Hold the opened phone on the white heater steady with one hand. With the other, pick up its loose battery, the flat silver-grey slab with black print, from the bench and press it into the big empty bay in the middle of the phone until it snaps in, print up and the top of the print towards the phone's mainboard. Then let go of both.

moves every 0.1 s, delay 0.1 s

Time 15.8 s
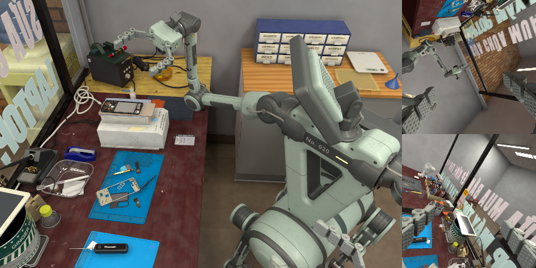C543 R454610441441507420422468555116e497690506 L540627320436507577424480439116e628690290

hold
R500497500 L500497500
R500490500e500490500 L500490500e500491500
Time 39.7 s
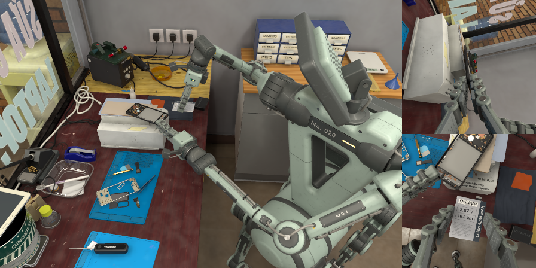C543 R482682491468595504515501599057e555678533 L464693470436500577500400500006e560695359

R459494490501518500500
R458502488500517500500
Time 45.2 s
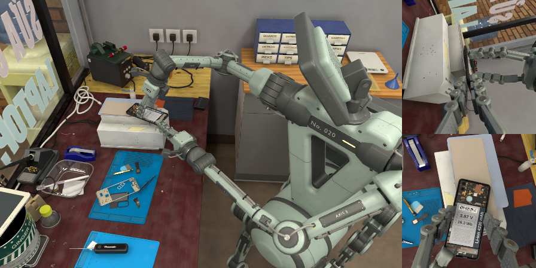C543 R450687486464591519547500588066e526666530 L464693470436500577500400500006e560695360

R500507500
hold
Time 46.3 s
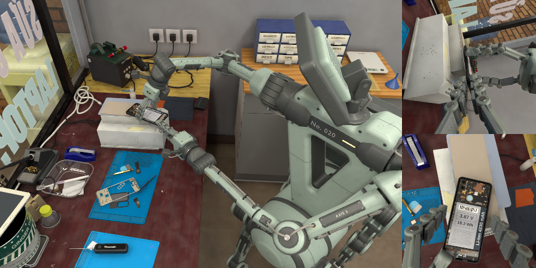C543 R450689486464591519547500588083e527666531 L464694470436500577500400500006e560695360

hold
hold
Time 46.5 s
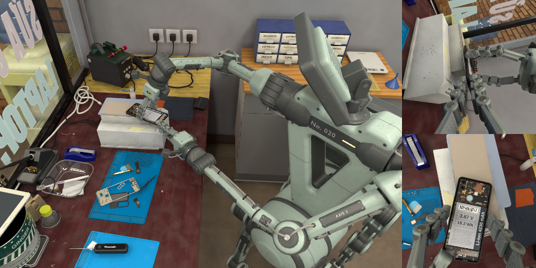C543 R450689486464591519547500588071e527666531 L464694470436500577500400500006e560695360

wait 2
R500499500500500500490
hold
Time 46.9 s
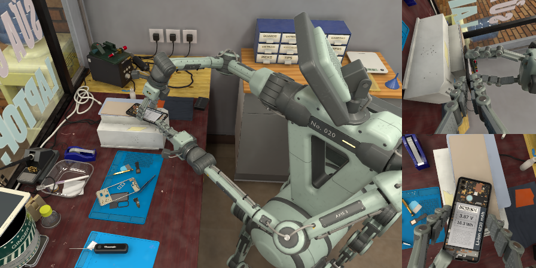C543 R450689486464591519547500588070e527666531 L464694470436500577500400500006e560695360

hold
hold
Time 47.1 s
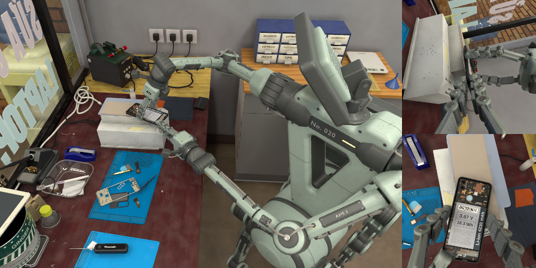C543 R450689486464591519547500588070e527666531 L464693470436500577500400500006e560695360

hold
hold
L500500500500500500528
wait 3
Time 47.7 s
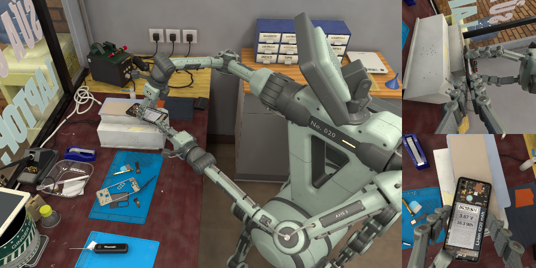C543 R450689486464591519547500588069e527666531 L464693470436500577500400500006e560695360

hold
R500500500
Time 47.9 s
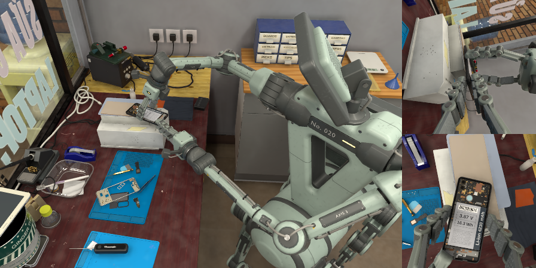C543 R450689486464591519547500588069e527666531 L464693470436500577500400500017e560695360

hold
hold
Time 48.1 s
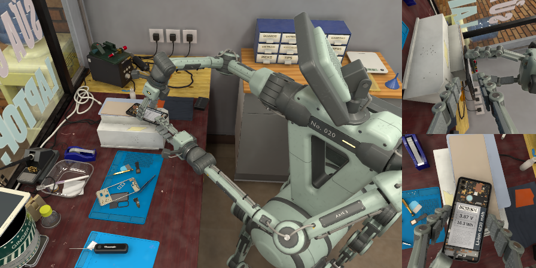C543 R450689486464591519547500588069e527666531 L464693470436500577500400500034e560695360

R499497500 L501500499
R498493501500499500500 L503500496
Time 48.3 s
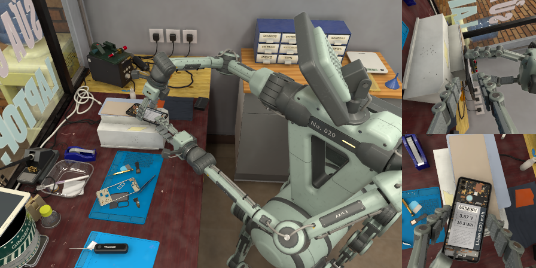C543 R450689486464591519547500588069e527666531 L464693470436500577500400500034e560695360

R491491504500496500500 L507500491
R480494508500492500500e495503497 L512500486
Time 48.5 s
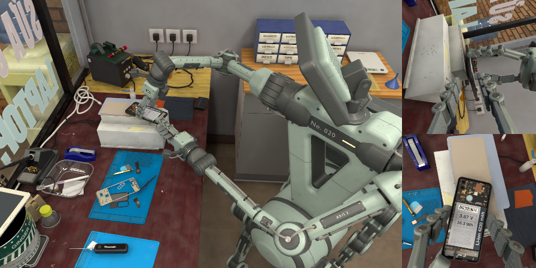C543 R449688486464591519547500588069e526665531 L464693469436500577500400500034e561696359

R472497511500489500500e492504495 L517498480
R469499512500488501500 L521495476
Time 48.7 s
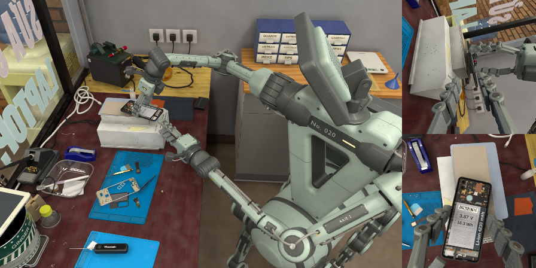C543 R445687488464592516541500591069e525666530 L467693466436500577500400500034e564698356

R469500513500488501500 L523493473501500500540
R470500513501488501500 L523490473501500500540
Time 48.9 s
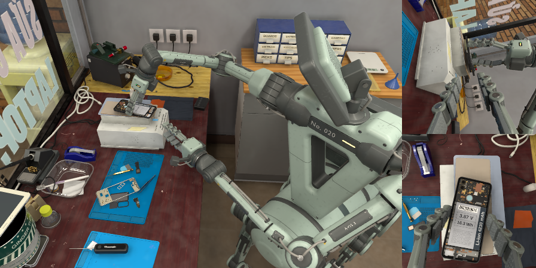C543 R436687491462592512531501595069e523666529 L473692459436500577500400500034e568702351

R475501511501490501500 L521489475500500500540e517504475
R483503507500493501500 L518490479500500501540e513500477
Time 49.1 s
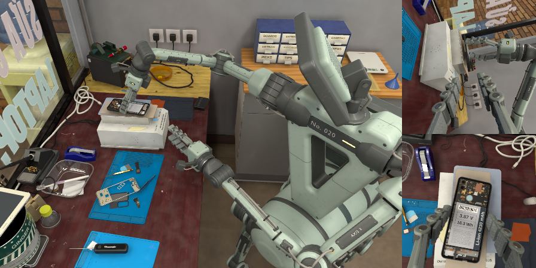C543 R431687494461592509524500597069e521665529 L477691454436500577500400500034e573706346

R491506504500496501500 L513493485500501501540e509500483
R496507502 L508496491500501500540e506501490
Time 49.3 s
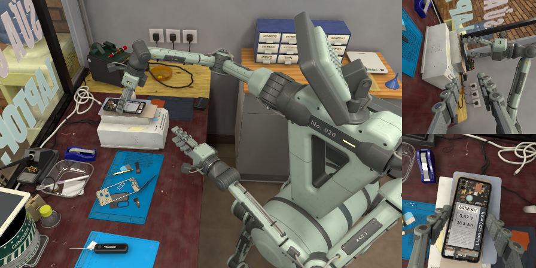C543 R427688495460592507518501598069e521664528 L481688449436500577500400500034e577706341

R499505500e500506499 L504498495500500500540e503500494
L502499498501500500540e501499497
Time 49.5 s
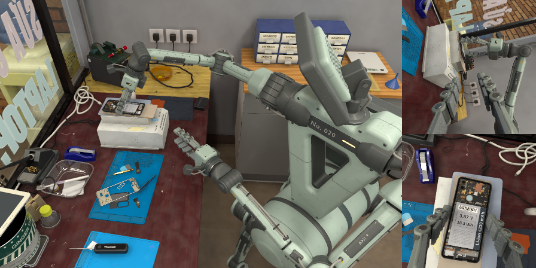C543 R426689496460591507517500599069e521665528 L483687447436500577500400500034e578706339

L500500500500500500540
R500500500 L500500500500500500540
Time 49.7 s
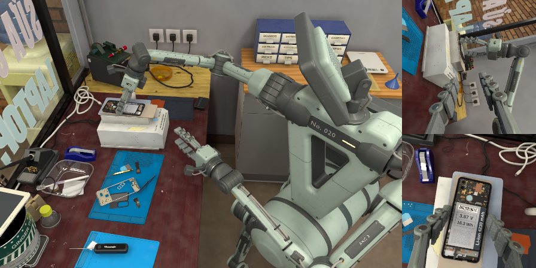C543 R426689496460591507517500598069e521666528 L483687447436500577500400500046e578706338

L500500500500500500540
L500500500500500500540
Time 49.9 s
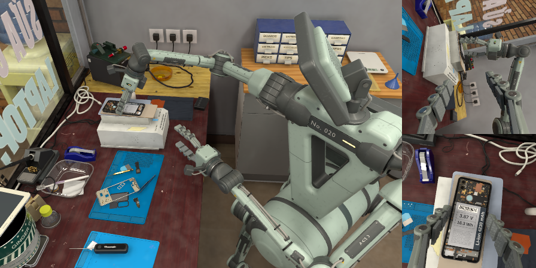C543 R426690496460591507517500598069e521666528 L483687447436500577500400500072e578706339

L500500500500500500537
hold
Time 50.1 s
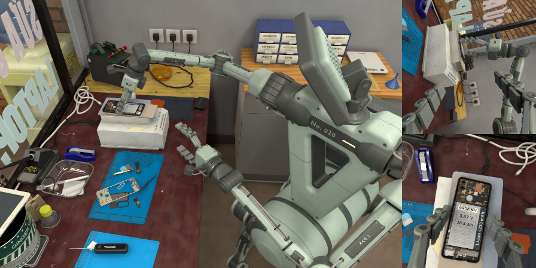C543 R426690496460591507517500598069e521666528 L483687447436500577500400500100e578706339

L500500500
hold
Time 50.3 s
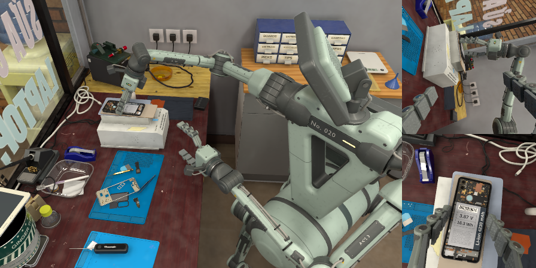C543 R426690496460591507517500598069e521666528 L483687447436500577500400500116e578706339

R500500500500500500517
hold
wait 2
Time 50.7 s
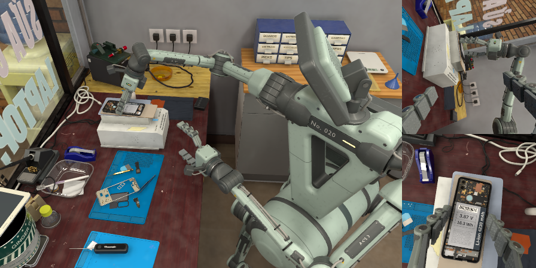C543 R426690496460591507517500598069e521666528 L483687447436500577500400500116e578706339

hold
hold
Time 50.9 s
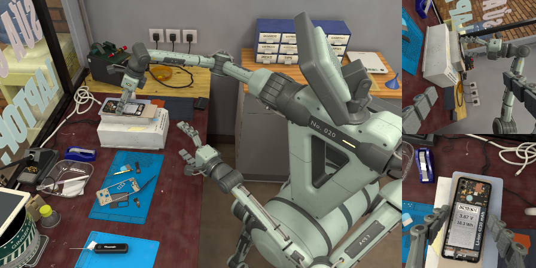C543 R426690496460591507517500598080e521666528 L483687447436500577500400500116e578706339

hold
hold
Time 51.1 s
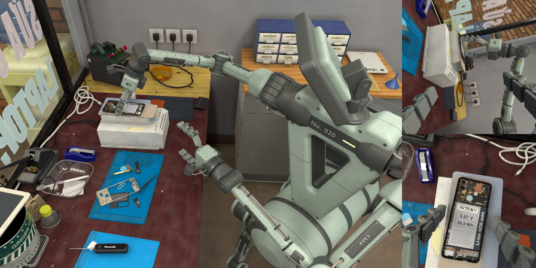C543 R426689496460591507517500598087e521666528 L483687447436500577500400500116e578706339

R500497500
R500492500
R501483500500500500529
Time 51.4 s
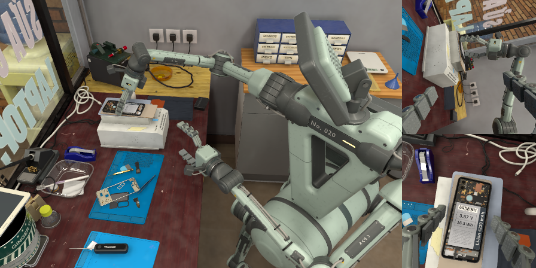C543 R426689496460591507517500598087e521666528 L483687447436500577500400500116e578706339

R503474500
R505467499
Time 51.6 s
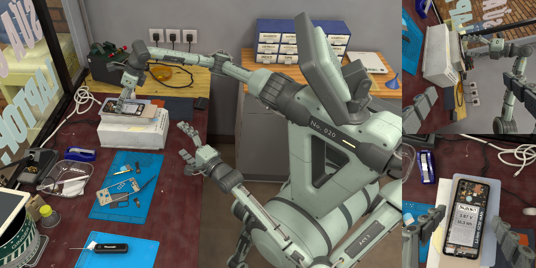C543 R427686496460591507517500598087e520665528 L483687447436500577500400500116e578706339

R507464498
R507469499
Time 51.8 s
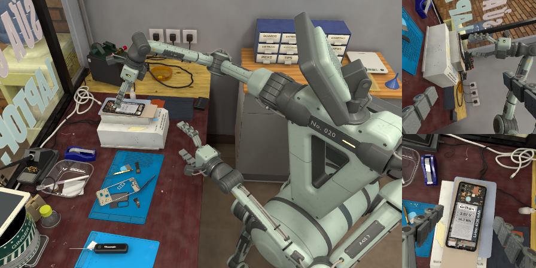C543 R428678495460591507517501598099e518664527 L483687447436500577500400500116e578706339

R505479499
R503489500
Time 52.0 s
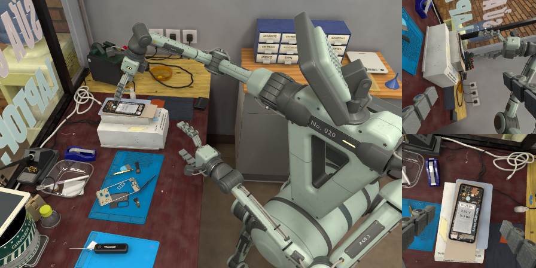C543 R429671495460591507517500598116e516662526 L483687447436500577500400500116e578706339

hold
hold
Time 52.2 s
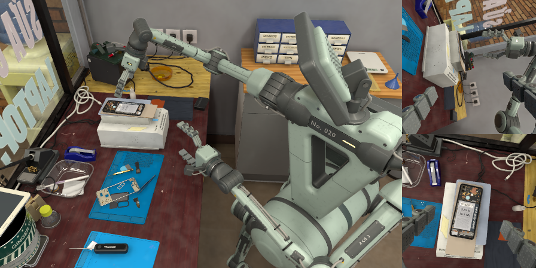C543 R430669495460591507517500598116e515662526 L483687447436500577500400500116e578706339

hold
hold
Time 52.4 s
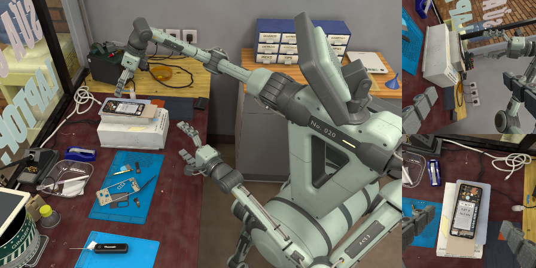C543 R430668495460591507517500598116e515662526 L483687447436500577500400500116e578706339

hold
hold
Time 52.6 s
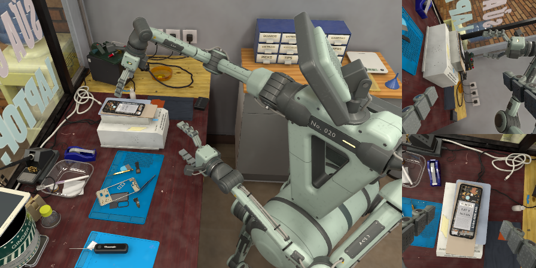C543 R430668495460591507517500598116e515662526 L483687447436500577500400500116e578706339

hold
hold
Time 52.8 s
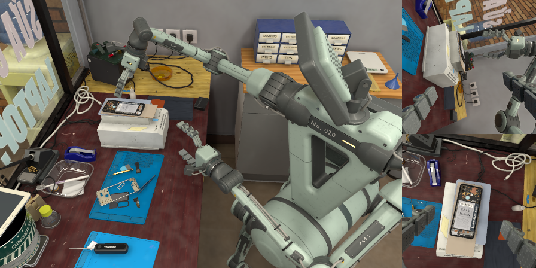C543 R430668495460591507517500598116e515662526 L483687447436500577500400500116e578706339

hold
hold
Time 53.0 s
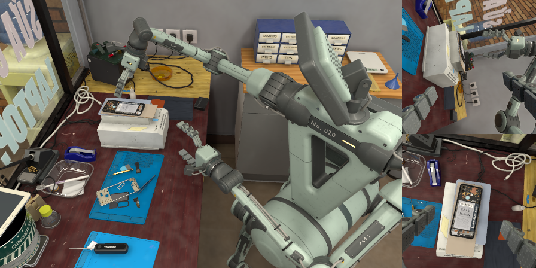C543 R430668495460591507517500598116e515661526 L483687447436500577500400500116e578706339

done
